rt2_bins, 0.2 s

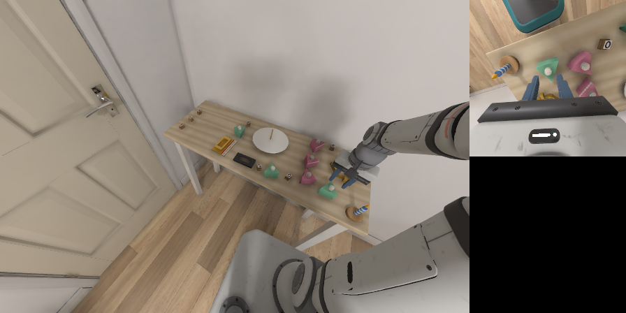R 422 -26 903, 1 1 -100, 30 96 1, 36. Base. Camera -9 184 1408, 56 28 -78, 45 -89 0

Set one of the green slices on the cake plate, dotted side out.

0 128 128 127 128 128 128 173 128 128 128
